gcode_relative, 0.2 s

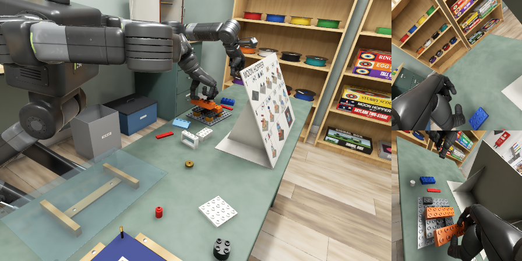R 522 65 846, 0 -1 -100, 98 20 0, 16, tips 18 25 107, 17 66 108, 6 45 65, -10 42 58, -22 41 53. L 673 300 892, 0 0 -100, -55 -84 0, 14, tips 17 -27 106, 17 -67 108, 6 -43 74, -10 -40 66, -22 -39 59. Base. Camera 492 -760 1173, 1 87 -49, 100 3 8

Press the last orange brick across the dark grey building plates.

T1 G91 G1 X9.9 Y19.1 Z-7.0 A0.0 B0.0 C-2.4 S0.7
T1 M100 (ring) 0.2 0.8 -0.9
T2 G91 G1 X0.2 Y0.4 Z-0.2 A0.0 B0.0 C0.0 S13.8
